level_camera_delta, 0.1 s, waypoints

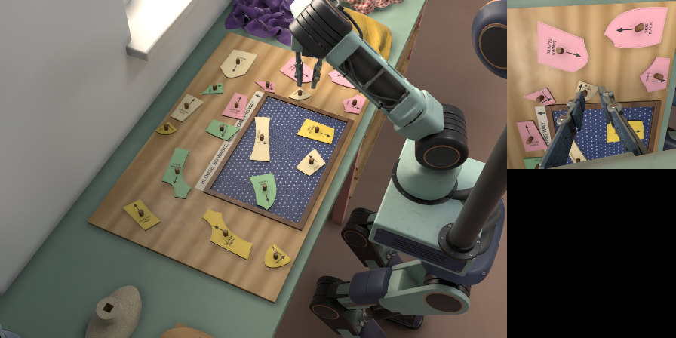R 155 1148 1182, 1 100 0, 98 -1 -21, 28. Base. Camera 1220, 0 80 60, 100 0 0

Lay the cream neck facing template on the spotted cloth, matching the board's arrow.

R484505501500506501500 B500500500
